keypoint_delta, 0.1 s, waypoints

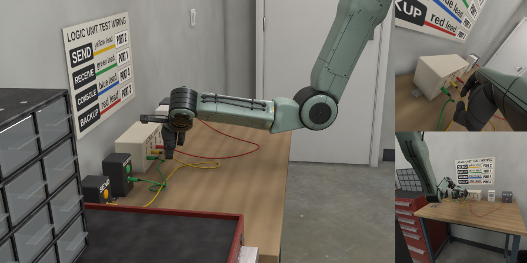R -111 522 1295, -15 97 17, -6 -18 98, 5, tips 22 39 128, 24 73 130, 8 53 85, -13 48 77. Base. Camera 1438, -1 33 94, 100 4 0

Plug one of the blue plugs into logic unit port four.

R520495489498501485484500491t500500500i499500500m500500502r500500503 B500500500
